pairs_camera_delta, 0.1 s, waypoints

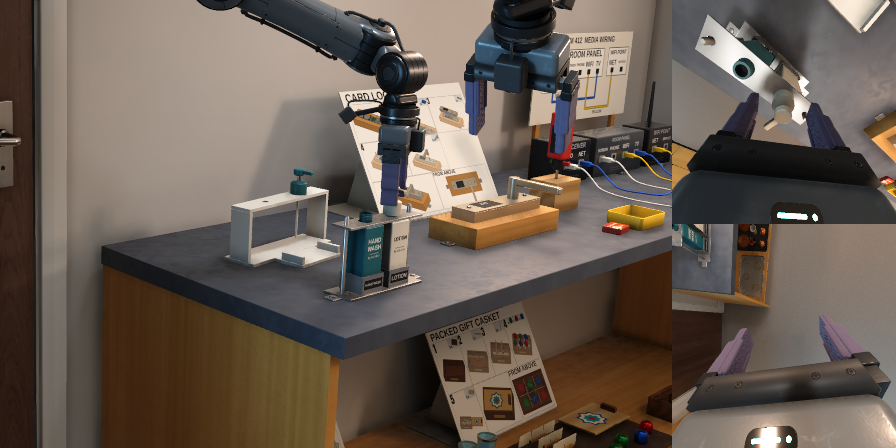R 213 -109 1301, 7 78 63, 89 24 -40, 94. L 98 -52 1922, -5 97 24, 22 -23 95, 68. Camera 580, 6 -97 -25

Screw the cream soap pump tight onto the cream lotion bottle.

R: position x=+0 y=+0 z=+0 rotation rx=+0.0 ry=+0.2 rz=+0.0 | L: position x=+0 y=+0 z=-1 rotation rx=+2.6 ry=-37.0 rz=-9.6
